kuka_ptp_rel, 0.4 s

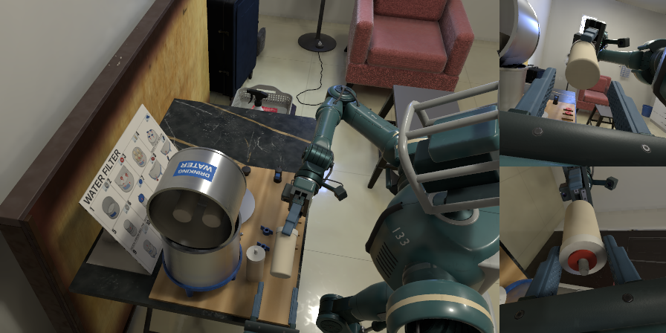R joints 90 50 -83 135 -101 27 -77, 351 35 1028, 20 92 -35, 0 35 94, 49. L joints 38 75 -63 116 14 59 -123, 350 157 985, 2 -94 34, -100 -2 0, 62. Torso joints 294. Base. Camera 333 682 1836, 12 -72 -69, -98 -20 3

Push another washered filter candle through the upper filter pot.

R: PTP_REL {A1 -0.37, A2 0.40, A3 0.12, A4 0.36, A5 -0.66, A6 -0.59, A7 0.42}
R: GRIP(39.0)
L: PTP_REL {A1 0.01, A2 0.02, A3 0.02, A4 0.06, A5 0.00, A6 -0.06, A7 0.01}
